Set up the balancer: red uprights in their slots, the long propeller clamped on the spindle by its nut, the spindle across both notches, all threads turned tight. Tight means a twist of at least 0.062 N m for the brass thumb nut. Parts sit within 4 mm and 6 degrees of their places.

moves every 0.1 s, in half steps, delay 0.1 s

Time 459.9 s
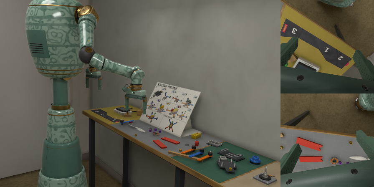C511 R497608655501600499417501556110e429528648 L416600784500600499417501556110e344547783

hold
L492510507
L481528515
L463524528
L444500541
L440470545
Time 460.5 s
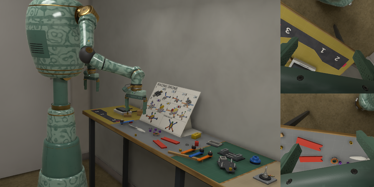C511 R497608655501600499417501556110e429528648 L410604789500600499417500556110e339548786

L443448542
L451446537e460502511
L459458530
L473474522
hold
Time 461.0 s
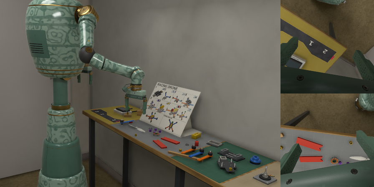C511 R497608655501600499417501556110e429528648 L397593799501600499417501556110e326549789

hold
hold
hold
R498502499 L500502500
R498508499e503500490 L498510499e499510502
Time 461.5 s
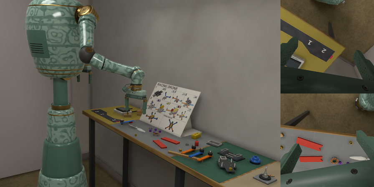C511 R497608655501600499417501556110e429528648 L396592800500600499417501556110e326549789

R499518502e508504484 L498520499e499522502
R500528500e508514484 L500528500e500532500
R501536498e508522489 L500536500e501538498
R500544500e509528491 L500544500e500540500
R499552502e510532494 L500552500e498540504
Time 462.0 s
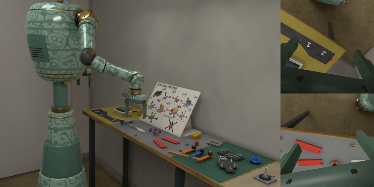C511 R497616655501600499417501556110e431531645 L396600800500600499417500556110e326556789

R500544500e508530493 L499546502e499540502
R500542500e506532494 L500544500e500542500
R500540500e506532494 L500542500e500542500
R500540500e506532494 L500540500e500542500
R498538499e506532494 L500538500e500542500
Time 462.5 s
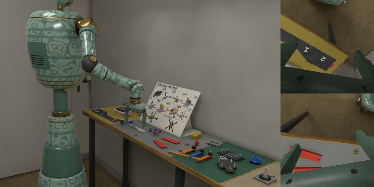C511 R497629655501600499417501556110e433540643 L396613800500600499417500556110e325567789

R498540499e505532496 L498540499e500542500
R500540500e506534497 L500540500e500540500
R500540500e506534497 L500540500e500542500
R500540500e506532497 L500540500e500542500
R500538500e505532496 L500538500e500540500
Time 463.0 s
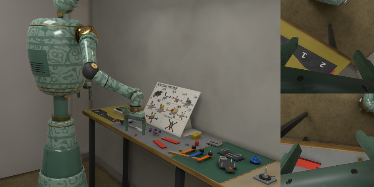C511 R497640655501600499417501556110e434549642 L396624800500600499417500556110e325579789

R498538499e505532496 L500538500e500540500
R500538500e506532497 L500540500e500540500
R500540500e506532497 L498542499e500540500
R500538500e506530497 L498538499e500540500
R500536500e506530497 L500536500e500540500
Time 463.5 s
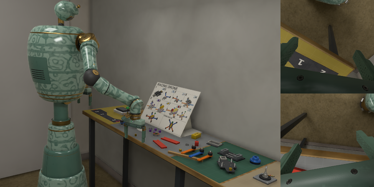C511 R497651655501600499417501556110e436558641 L396636800500600499417500556110e325590789

R500538500e506530497 L499538502e502540501
R498538499e506530497 L499538502e502542501
R500540500e508530498 L500540500e502542501
R499540502e510528498 L500540500e502542501
R500534500e509524496 L500534500e503542499
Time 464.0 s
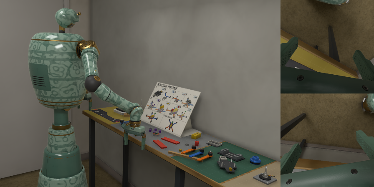C511 R497662655501600500417501556110e438566641 L396646800500600499417501556110e325601790

R500524500e506518492 L500524500e504540497
R500512500e508506493 L500514500e503526499
Re509496496
hold
hold
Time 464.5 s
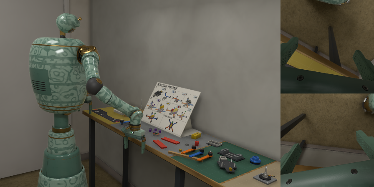C511 R497667655501600500417501556110e440569639 L396651800500600499417501556110e326610789

R500502500
hold
R499498502498504499460
R496492503493516496460e476516503
R496482503489532492460e459524505
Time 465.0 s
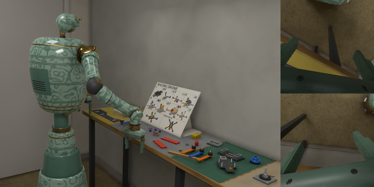C511 R497666655501600498419502558083e440569639 L396651800500600499417500556110e326609789

R501464507485546485486e452528509
R511446513484554483500e458526511
R523434517486558479500e467534519
R534426521488560476500e484534521
R545426526491560475500e508528520
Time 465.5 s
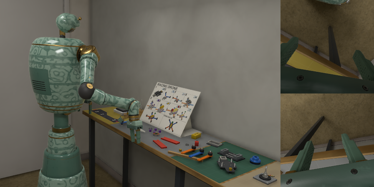C511 R500653658513598483456521587056e429577642 L396651800500600499417500556110e326609789

R552432530494558474500e528526524
R560440537495556470500e539532532
R567450540498556470500
R572466543501556469500
R575484547504554468500
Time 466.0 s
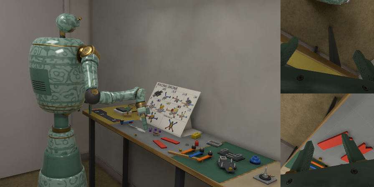C511 R516636667526591468515528595056e436586650 L396651800500600499417500556110e326609789

R577504550507552465500
R577520550507550465500
R572536548508544468500
R566546547509538471500
R551546536509528475500e533508545
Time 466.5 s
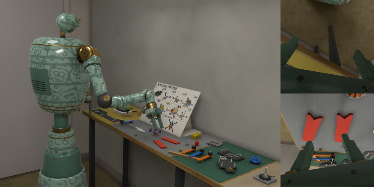C511 R537641680535584460563510577056e451596669 L396651800500600499417500556110e326609789

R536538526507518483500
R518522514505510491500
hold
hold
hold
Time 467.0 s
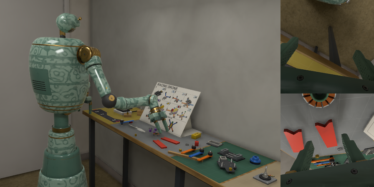C511 R543647685539582458573500568056e456598677 L396651800500600499417500556110e326609789

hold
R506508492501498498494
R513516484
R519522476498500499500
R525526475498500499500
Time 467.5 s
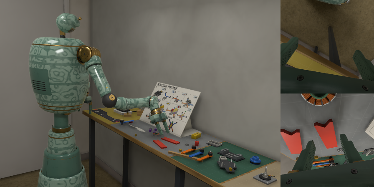C511 R545650683540582459572500569050e457597676 L396651800500600499417501556110e326609789

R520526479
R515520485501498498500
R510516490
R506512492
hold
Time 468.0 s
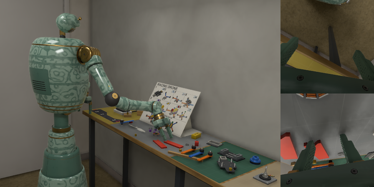C511 R550656678541581459572499569050e461594676 L396651800500600499417501556110e326609789

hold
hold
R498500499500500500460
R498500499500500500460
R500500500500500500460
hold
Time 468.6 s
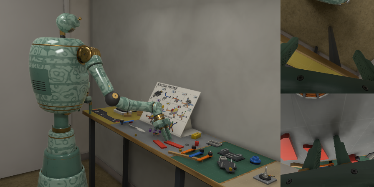C511 R550656678541581459572499570011e461594676 L396651800500600499417500556110e326609789

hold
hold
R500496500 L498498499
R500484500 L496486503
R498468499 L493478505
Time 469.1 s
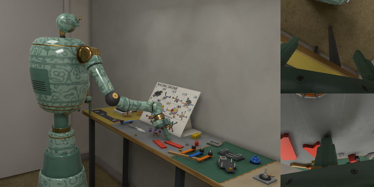C511 R550656678541581459572499570000e461594677 L396651800500600499417500556110e326609789

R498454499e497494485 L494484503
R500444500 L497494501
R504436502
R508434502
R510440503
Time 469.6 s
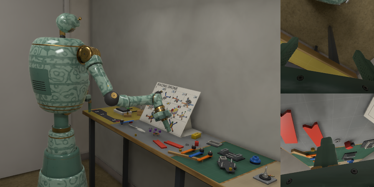C511 R551641678541581459572499570000e461593674 L395648800500600499417500556110e326609788

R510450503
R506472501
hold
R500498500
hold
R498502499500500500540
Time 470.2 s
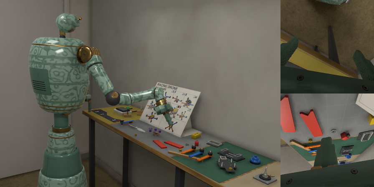C511 R552633678541581459572499569000e462593675 L395648800500600499417500556110e326609788

R494516490500500500540
R490530476500502500540e490498481
R483542464500504500500e485496476
R481550460501504503500
R481548463
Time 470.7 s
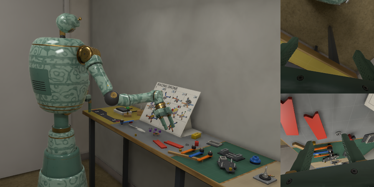C511 R550639674540581458573499568056e460592671 L395648800500600499417501556110e326610788

R486536472
R491518484
hold
R499500502
R501500503500502500500
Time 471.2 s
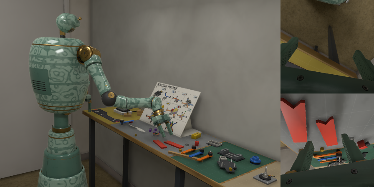C511 R547647667539582458573500568056e457592669 L395648800500600499417500556110e326609788

hold
hold
R506508494500500500494
R512516486
R519524481499500497500
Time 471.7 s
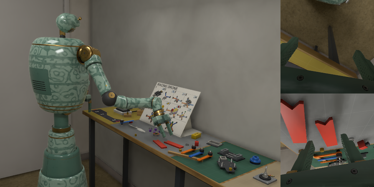C511 R548647667538582458574500567050e458592669 L395648800500600499417500556110e326609788

R523528478
R518526483
R512522486
R510516490
R506512494
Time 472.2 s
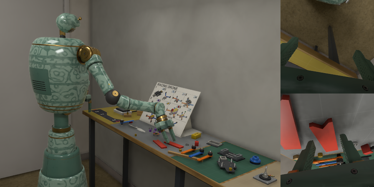C511 R553655662539581457574500567050e463590671 L395648800500600499417500556110e326609789

R502506496
hold
hold
R500498500500500500460
R500500500500500500460
R500500500500500500460
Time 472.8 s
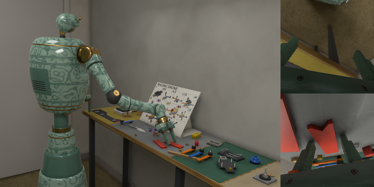C511 R554656661539581457574499567050e464590672 L395648800500600499417500556110e326609789

R499500502500500500490
R499496502500500500490
R500484500500500500490
R498468499
R498450499
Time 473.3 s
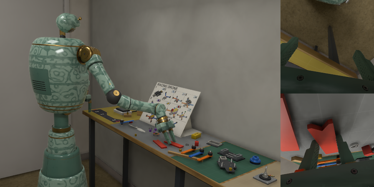C511 R554655661539582457574500567035e464590671 L395648800500600499417500556110e326609788

R500440500e495490479
R504434502e500488482
R505430503e504490488
R507436504
R509448505
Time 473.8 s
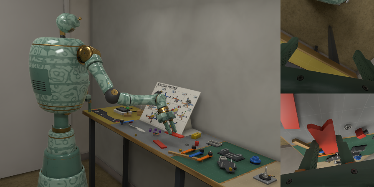C511 R554639662539582458574499567035e462588667 L395648800500600499417500556110e326609788

R505470503
hold
hold
hold
B500499500
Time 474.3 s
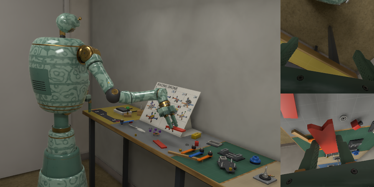C511 R555631662539582457574499567035e464587667 L395648800500600499417500556110e326609788

B499497501
B497494501
B496491502
B495488503
B494484503
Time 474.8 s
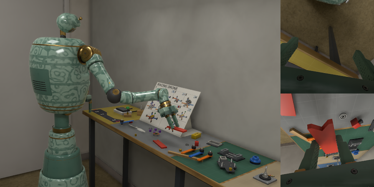C511 R558631661540581458574499567035e465587665 L396648798500600499417501555110e327609786

B493481504
B491479505
B490477505
B489474505
B489471506
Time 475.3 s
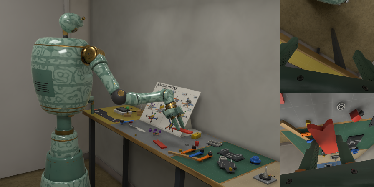C511 R566631654540582458573499569035e473587657 L402648788500600499416501554110e333609776

B488469507
B487468507
B486466507
B486465508
B485464508
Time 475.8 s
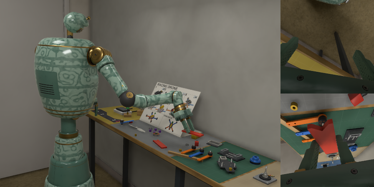C511 R579631643541581459571499571035e485587644 L411648773500600499414501552110e342609760

B485463508
B485462508
B485462508
B484461508
B484462508
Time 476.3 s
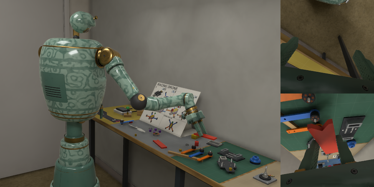C511 R594632631542582461569499573035e501587630 L423648756500600499413500549110e354609741

B485463508
B486463508
B486464508
B486465508
B487467507
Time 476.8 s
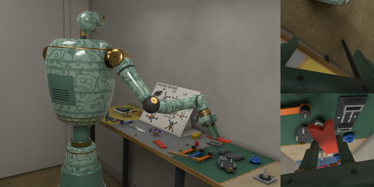C511 R610632620544582462566499575035e516587616 L435648740500600499411500546110e366609722

B487470506
B488472506
B489473506
B490475505
B491478505
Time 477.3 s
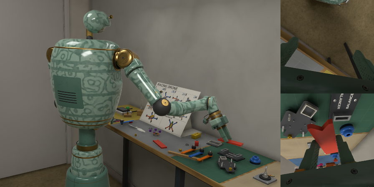C511 R622631612545582463564499576035e529587605 L444648727500600499410500544110e377609707

B493481504
B494484503
B494487503
B496490502
B497493501
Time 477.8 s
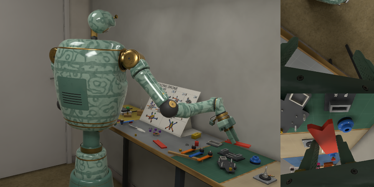C511 R629632607545582464563499577035e537587598 L450648720500600499410500543110e383609698

B498496501
hold
hold
R499498502490486506500
R499496502478472511500
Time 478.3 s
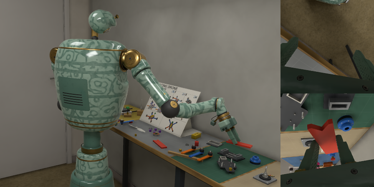C511 R630631606545581464562501578035e539587597 L451648718500600499410500543110e384609696

R500494500470460518500
R501494503465454522500
R502494505462450525500
R502492505461450527500
R502490505461450527500e527464492
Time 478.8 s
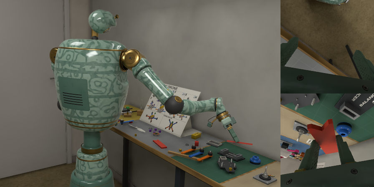C511 R631630607546578457522537590035e543581594 L451648718500600499410500543110e384609696

R503490506461452527500
R503490506460452528500
R503492506461454531500
R503492506461454531500
R504490505461454531500
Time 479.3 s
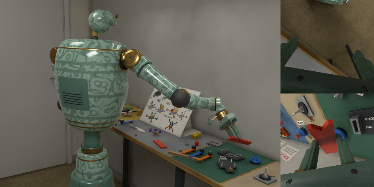C511 R632628609547572449469568567035e550573593 L451648718500600499410500543110e384609696

R503490506461456534500
R503490506461456534500
R503492506461456536500
R503492506461458536500
R503492506461458536500
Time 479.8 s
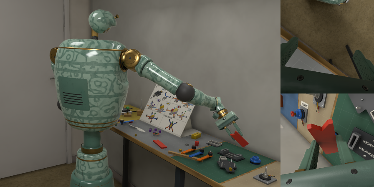C511 R633626611547567442427566517035e556566596 L451648718500600499410500543110e384609696

R503494506461458538500
R503492506461458538500
R502494505460460540500
R501496503460462540500
R501496503461462538500
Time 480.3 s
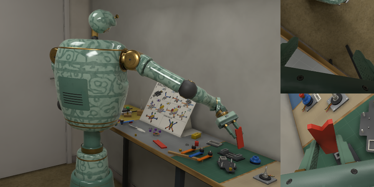C511 R634624612547561436412532465035e559563601 L451648718500600499410500543110e384609696

R501496503466468534500
R499496502474476527500
R499498502487486516500
hold
hold
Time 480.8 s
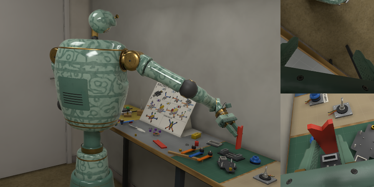C511 R634624613547557433419500442035e560563603 L451648718500600499410500543110e384609696

R501506503
R503514506
R504522509
R506526510
R506528510
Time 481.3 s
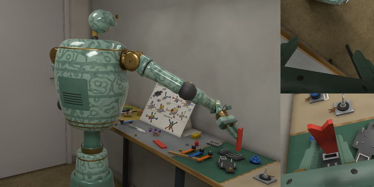C511 R635628614547557433418500442035e560566606 L451648718500600499410500543110e384609696

R504526509
R503520506
R501516503500498500500
R499512502
R498510499
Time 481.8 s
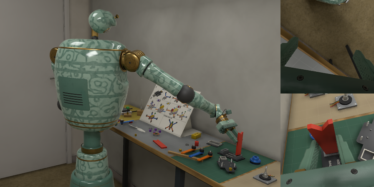C511 R636634616548557433419500442035e559571611 L451648718500600499410500543110e384609696

R498510499
R498514499
R500516500
R501520498
hold
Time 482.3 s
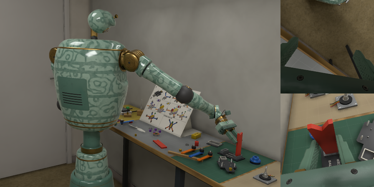C511 R636634616549556433419500442035e558572613 L450648718500600499410501543110e384609696

hold
R501512498
R501502498
R501490498
R499478497
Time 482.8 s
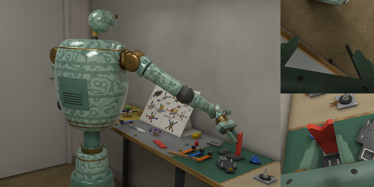C511 R636634616548557433419500442035e559572612 L451648718500600499410500543110e384609696

R498470499
R498474499
R500488500
hold
hold
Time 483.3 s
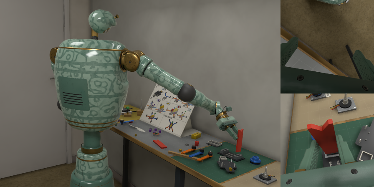C511 R636629616548557433419500442035e560569609 L451648718500600499410500543110e384609696

hold
R498506499
R499512497
R501516498
R500518500
R500516500
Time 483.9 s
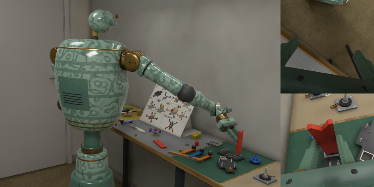C511 R636632615548557433419500442035e559570610 L451648718500600499410500543110e384609696

R500512500
R498512499
R498512499
R499510502
R499510502
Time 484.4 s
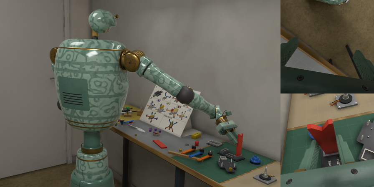C511 R636635615548557433419500442035e558572612 L451648718500600499410501543110e384609696

hold
R498504499
hold
hold
R500506500
